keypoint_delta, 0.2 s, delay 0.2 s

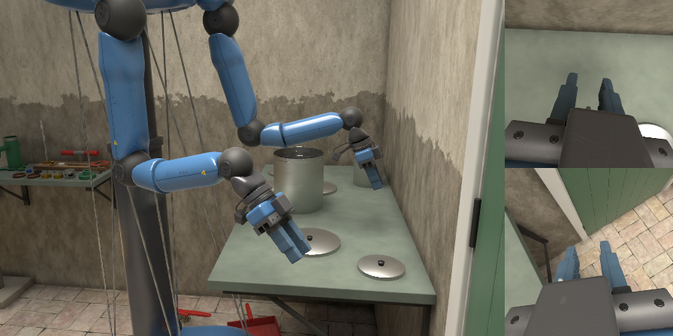R 83 413 801, 56 74 -36, -54 0 -84, 30. L 383 441 1305, 38 92 -12, -31 1 -95, 30. Base. Camera 584, -1 28 96, 100 3 0

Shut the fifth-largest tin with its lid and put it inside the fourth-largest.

R500500500 L483511411487500488503500481 B500500500
